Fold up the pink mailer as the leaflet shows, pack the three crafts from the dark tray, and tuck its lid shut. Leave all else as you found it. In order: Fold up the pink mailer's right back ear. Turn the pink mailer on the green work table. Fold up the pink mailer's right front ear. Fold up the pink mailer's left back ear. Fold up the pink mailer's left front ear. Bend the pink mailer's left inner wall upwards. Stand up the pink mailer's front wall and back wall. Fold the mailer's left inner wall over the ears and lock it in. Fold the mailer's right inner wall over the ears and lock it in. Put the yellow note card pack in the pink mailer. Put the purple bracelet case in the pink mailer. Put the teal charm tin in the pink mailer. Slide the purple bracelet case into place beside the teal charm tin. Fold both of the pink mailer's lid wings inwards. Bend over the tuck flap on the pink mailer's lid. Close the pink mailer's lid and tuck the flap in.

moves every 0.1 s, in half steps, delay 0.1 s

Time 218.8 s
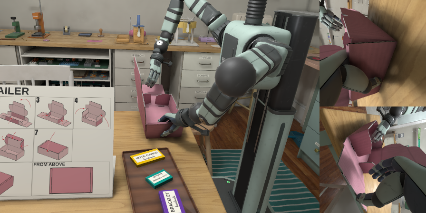C524 R496603553462591482519489403048t512508604i518569605m504569605r490571602e529500595 L512624472444583496525513404004t510468603i516452604m503451603r490450601e548541397

R481562578500494460500t500497500
R486582547501494462500
R491592517503496464500
R496566498502498476500
R500528496501500490500
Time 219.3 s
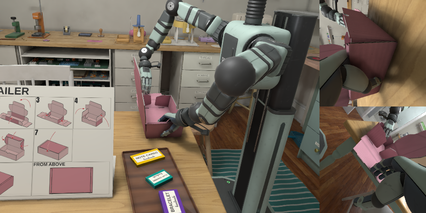C524 R492621570497598482518483403062t512502604i518576605m504576605r490577602e521520601 L512624473444583496525512404004t510468603i516452604m503450603r490450601e548541398

hold
hold
hold
hold
R500498496
hold
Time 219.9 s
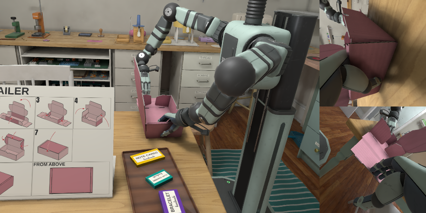C524 R492624569502598482517482403062t512502604i518576605m504576605r490577602e520525601 L512624472444583496525512404004t510468603i516452604m503450603r490450601e548541398

R500500496
hold
hold
hold
L498508500498516504500t506480491i501510496
L496512502497528508500t505484494i501508498m500502500
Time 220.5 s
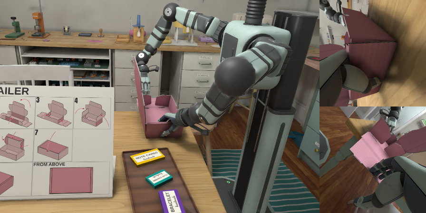C524 R492624569501598482517482403062t512502604i518576605m504576605r490577602e520525600 L512624472444583496525512404004t510468603i516452604m503450603r490450601e548541398

L498518502499524508500t504486495i501506498m500501500r500502499
Rm499500500 L500524498t503488496r500501500
Li500505498m500499500
L501524494t503488496i499504499r500500501
Lt503489497i499503499m500499501
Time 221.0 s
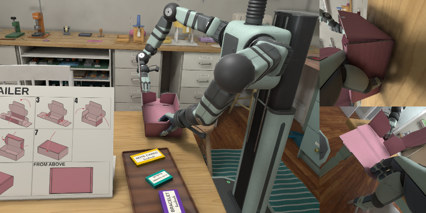C524 R492624569501598482517482403062t512502604i518576605m503576605r490577602e520525600 L511625474441581503512513402005t511469604i518452604m503451603r490451601e547539398

Lt503490497i500503499
Lr500501500
Rm501500500
L501528494r500502499
L501534494t503491497
